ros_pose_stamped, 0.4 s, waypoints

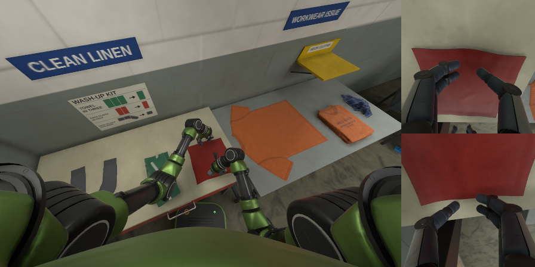R 338 -95 922, -1 0 -100, 30 -95 0, 30, tips 0 -24 145, 12 23 146, -12 22 147. L 559 -25 920, -1 0 -100, 30 -95 0, 30, tips 0 24 146, 12 -23 147, -12 -23 147. Base. Camera 103 0 1746, 53 0 -85, 1 -100 0
right_pose: {position: {x: 0.3379, y: -0.0946, z: 0.9218}, orientation: {x: 0.988, y: 0.153, z: -0.003, w: 0.000}}
right_gripper: {position: 0.0298}
right_thumb: {thumb_x: 0.0000, thumb_y: -0.0243, thumb_z: 0.1455}
right_index: {index_x: 0.0115, index_y: 0.0227, index_z: 0.1465}
right_middle: {middle_x: -0.0115, middle_y: 0.0225, middle_z: 0.1467}
left_pose: {position: {x: 0.5587, y: -0.0246, z: 0.9202}, orientation: {x: -0.988, y: -0.151, z: 0.004, w: 0.002}}
left_gripper: {position: 0.0301}
left_thumb: {thumb_x: 0.0000, thumb_y: 0.0240, thumb_z: 0.1456}
left_index: {index_x: 0.0115, index_y: -0.0230, index_z: 0.1465}
left_middle: {middle_x: -0.0115, middle_y: -0.0233, middle_z: 0.1466}
base: {forward: 0.0000, left: 0.0000, turn_left: 0.000}

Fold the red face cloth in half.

right_pose: {position: {x: 0.3409, y: -0.0956, z: 0.8801}, orientation: {x: 0.988, y: 0.156, z: -0.001, w: 0.002}}
right_gripper: {position: 0.0299}
right_thumb: {thumb_x: 0.0000, thumb_y: -0.0246, thumb_z: 0.1453}
right_index: {index_x: 0.0115, index_y: 0.0226, index_z: 0.1465}
right_middle: {middle_x: -0.0115, middle_y: 0.0224, middle_z: 0.1468}
left_pose: {position: {x: 0.5617, y: -0.0261, z: 0.8794}, orientation: {x: -0.989, y: -0.150, z: 0.001, w: 0.000}}
left_gripper: {position: 0.0302}
left_thumb: {thumb_x: 0.0000, thumb_y: 0.0247, thumb_z: 0.1454}
left_index: {index_x: 0.0115, index_y: -0.0231, index_z: 0.1464}
left_middle: {middle_x: -0.0115, middle_y: -0.0234, middle_z: 0.1463}
base: {forward: 0.0002, left: -0.0002, turn_left: 0.000}
